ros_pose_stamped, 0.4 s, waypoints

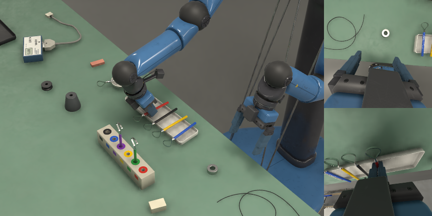R 585 -72 24, -41 -3 -91, 7 -100 0, 7. L 464 248 96, 39 0 -92, 0 -100 0, 94. Camera 1256 1006 1227, -40 -61 -68, -83 55 0
right_pose: {position: {x: 0.5855, y: -0.0722, z: 0.0241}, orientation: {x: 0.977, y: 0.033, z: -0.212, w: 0.006}}
right_gripper: {position: 0.0065}
left_pose: {position: {x: 0.4642, y: 0.2483, z: 0.0965}, orientation: {x: -0.980, y: -0.001, z: -0.200, w: 0.000}}
left_gripper: {position: 0.0940}

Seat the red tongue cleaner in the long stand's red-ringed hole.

right_pose: {position: {x: 0.6130, y: -0.0531, z: 0.0591}, orientation: {x: 0.996, y: 0.034, z: -0.088, w: 0.001}}
right_gripper: {position: 0.0000}
